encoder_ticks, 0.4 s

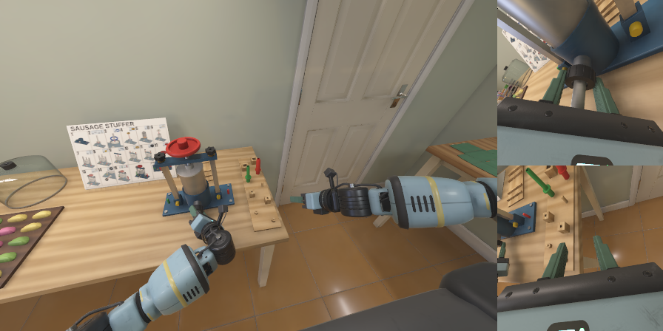R joints 115 66 -123 118 24 -30 91, 524 -283 873, 67 28 -69, 14 -96 -26, 44. L joints 56 9 -67 82 -40 -87 31, 585 98 816, 87 41 -28, 0 -56 -83, 45. Torso joints 442. Base. Head -12 40. Camera 177 -18 1364, 75 -16 -64, -21 -98 0
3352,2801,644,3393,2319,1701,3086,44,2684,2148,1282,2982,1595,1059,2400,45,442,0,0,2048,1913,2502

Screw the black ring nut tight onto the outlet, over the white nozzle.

3352,2802,644,3393,2320,1702,3086,44,2695,2135,1257,2948,1567,1038,2360,37,442,0,0,2048,1911,2502
